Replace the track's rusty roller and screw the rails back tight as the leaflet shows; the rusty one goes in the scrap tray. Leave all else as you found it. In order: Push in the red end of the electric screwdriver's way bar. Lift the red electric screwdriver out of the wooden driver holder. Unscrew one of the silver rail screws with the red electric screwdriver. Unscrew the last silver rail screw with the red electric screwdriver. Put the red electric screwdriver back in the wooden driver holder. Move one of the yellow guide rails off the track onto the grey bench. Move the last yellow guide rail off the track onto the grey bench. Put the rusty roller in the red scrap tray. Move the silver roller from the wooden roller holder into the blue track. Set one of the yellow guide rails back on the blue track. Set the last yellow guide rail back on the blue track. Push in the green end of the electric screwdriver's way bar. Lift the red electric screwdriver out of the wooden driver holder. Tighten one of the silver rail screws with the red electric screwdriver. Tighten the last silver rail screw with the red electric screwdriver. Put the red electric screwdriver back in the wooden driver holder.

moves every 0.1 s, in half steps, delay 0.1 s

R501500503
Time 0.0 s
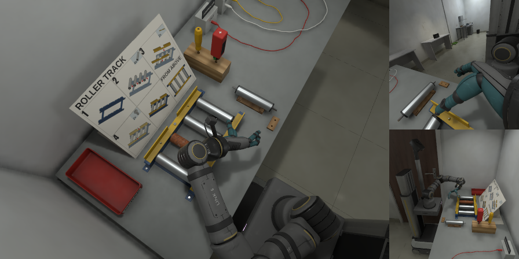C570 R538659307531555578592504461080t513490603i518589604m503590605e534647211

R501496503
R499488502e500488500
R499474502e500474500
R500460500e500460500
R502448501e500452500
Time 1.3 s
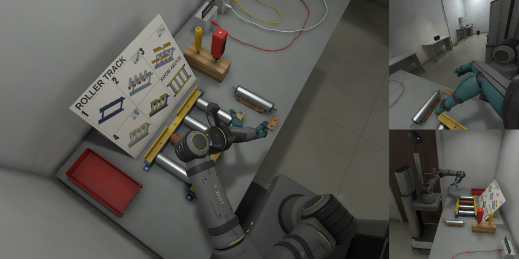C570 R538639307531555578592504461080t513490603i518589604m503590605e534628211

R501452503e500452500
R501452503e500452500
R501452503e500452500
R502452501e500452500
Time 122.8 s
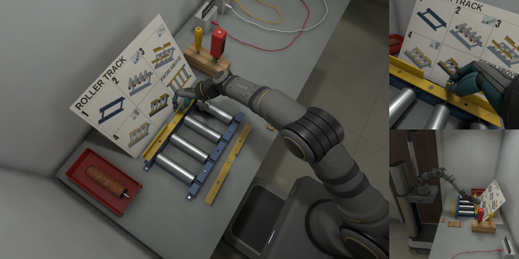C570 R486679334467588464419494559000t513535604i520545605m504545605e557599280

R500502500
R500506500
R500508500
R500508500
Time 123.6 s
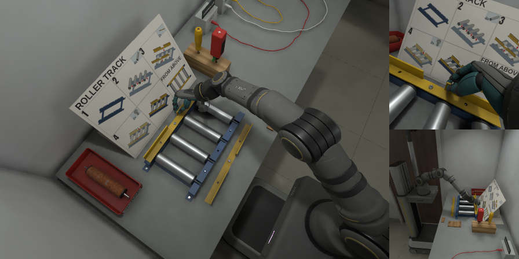C570 R486682333469588465419495558000t513535604i520545605m504545605e556601281

hold
hold
hold
hold
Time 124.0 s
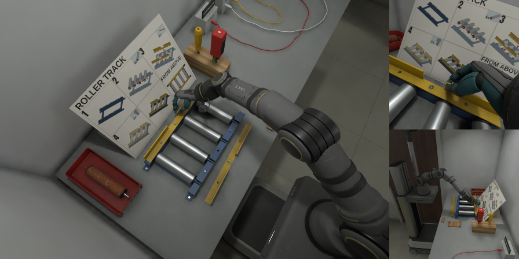C570 R486682333469588465419495558000t513535604i520545605m504545605e556601281

R500500500
R500502500
R500504500
R500504500
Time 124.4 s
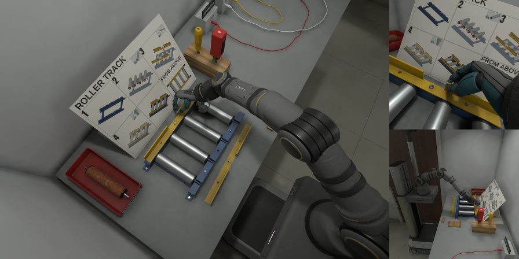C570 R485682333469588465419495558000t513535604i520545605m504545605e556601281

hold
R502500501
hold
hold
R500500500t503516493i498492496m500492496
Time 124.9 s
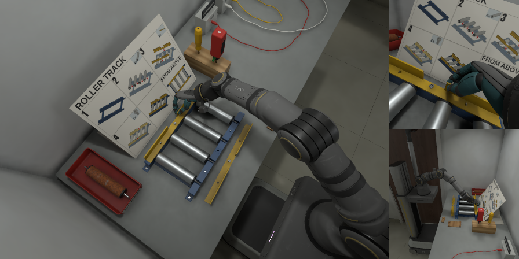C570 R486683333469588465419495558000t513534604i520545605m505545605e556602281

Rt501500500i500499500m500499500
Rt500499500i500501500m500501500
Rt500499500i500502500m500502500
Rt500499500i500502500m500502500
Rt500498500i500503500m500503500
Rt500491499i500508500m500508500
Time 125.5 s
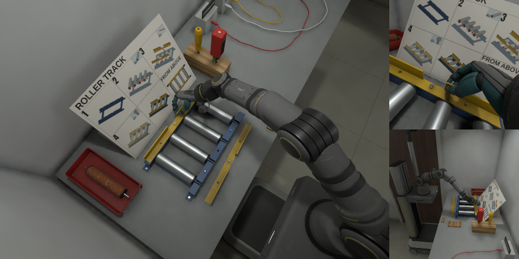C570 R485683333469588464419495558003t513531605i520547605m505547605e556602281

Rt500489500i500510500m500510500
Rt500491500
Rm501504500
hold
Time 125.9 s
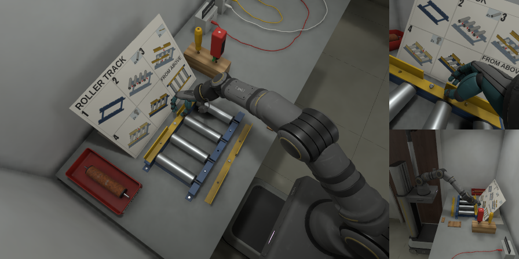C570 R485683333469588464419495558023t513521604i520557605m505557605e556602281

hold
hold
R500498500
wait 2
R502496501
R503492503
R508482507
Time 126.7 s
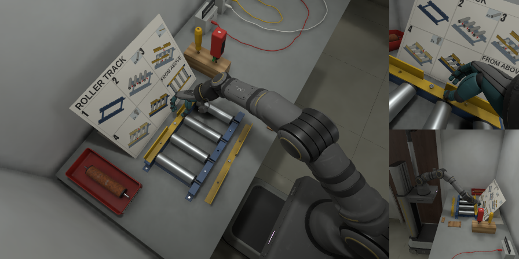C570 R485683333469588464419495558025t513520604i520558605m506558605e556602281

R510472513
R518464509
R527458502
R547462484503498499500
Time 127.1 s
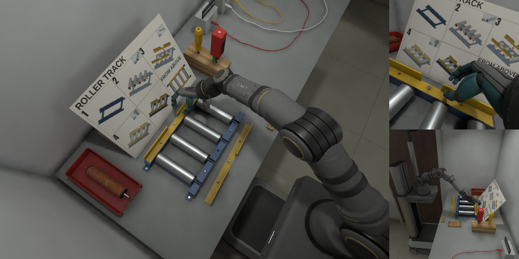C570 R487679335469588465419495558025t513520604i520558605m506558605e557600281

R570474463504494500500
R590488445507492498500
R603498433507490498500
R609502428507488498500e557434475
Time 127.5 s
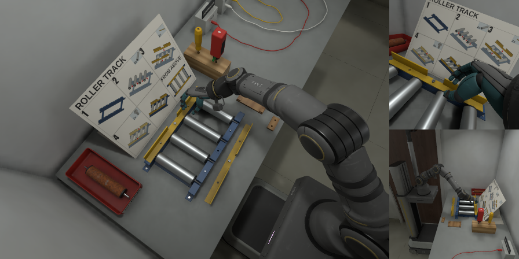C570 R498674330470589466417493556025t513520604i520558605m506558605e562589277

R612504427505488498500
R612504425505488498500
R611504425506486500500
R611506425506486500500
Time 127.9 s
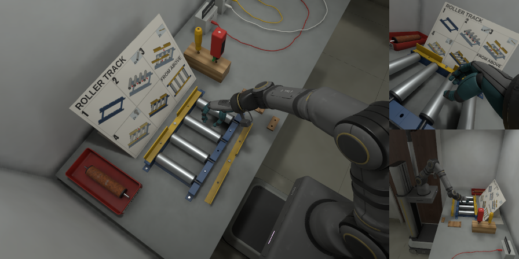C570 R519675316473591469414491550025t513520604i520558605m506558605e574576271

R609510428507488498500
R595520436505490498500
R576532448503492499500
R552540464
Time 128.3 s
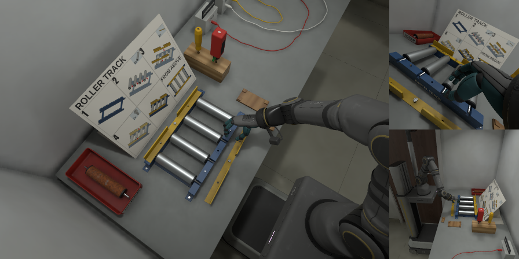C570 R535677305475592471411489544025t513520604i520558605m506558605e579572268

R534540479
R519532490
R511524494
R505514498
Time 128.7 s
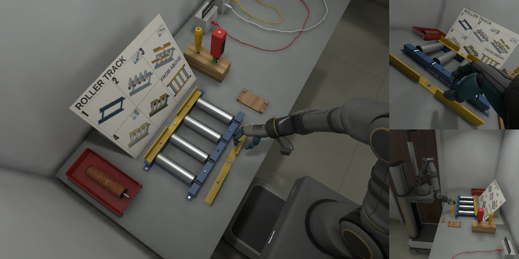C570 R542683300475592471410489542025t513520604i520558605m506558605e580574271

hold
hold
hold
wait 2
R495518496t500503500i499499500m500499500
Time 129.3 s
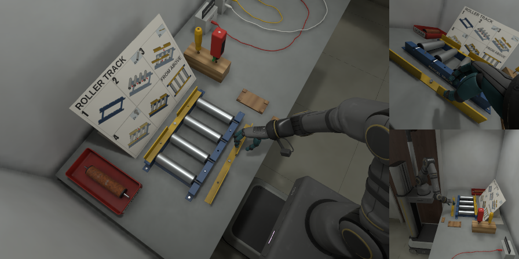C570 R543685300475592471410489542025t513520604i520558605m506558605e580575272

R491536490t501512498i499495499m500495499
R488546487t500503500i500499500m500499500
R488544487t501511497i500494499m499495498
R491530490t500496501i500501501m500501501
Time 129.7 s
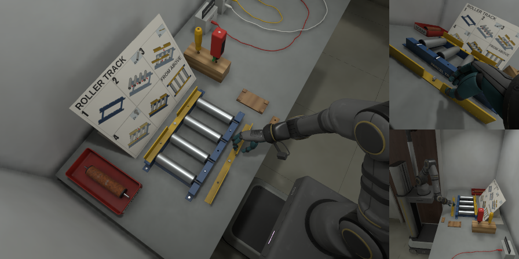C570 R541690298475592470410489542016t513527604i520555605m506555605e578578275

Rm500501501
hold
hold
Rt500502500i500496500m500497500
Rt500505500i500494500m500495500
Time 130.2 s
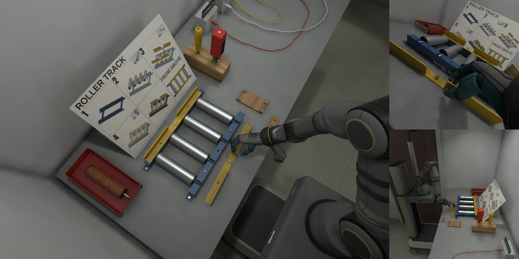C570 R541693297475592471410490542019t513524605i520556606m505556605e577580277

Ri500494500m500495500
Rt500505500i500493500m500495500
Rt500504500i500493500m500495500
Rt499504500i500498499m500495500
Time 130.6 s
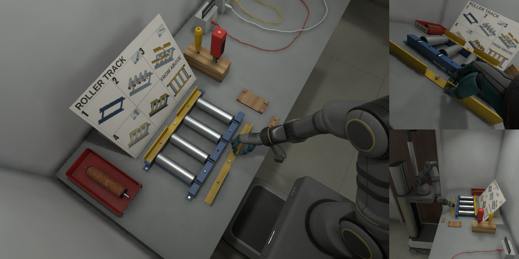C570 R541693297475592471410489542008t513529605i520550606m505550605e577580277

Rt499505500m500495500
Rt500501500i500500499
Rt501511496i498490498m499495497
Rt503522489i497484494m499490493
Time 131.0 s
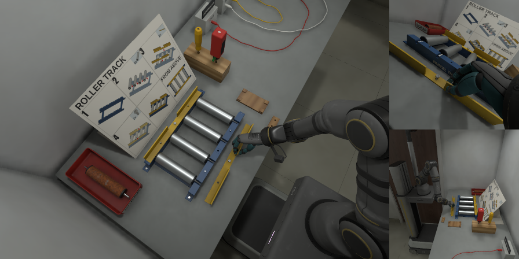C570 R541693297475592471410489542002t513532605i520548605m505546606e577580277

Rt504530482i496481491m499486490
Rm499487492
Rt504530483i494483492
hold
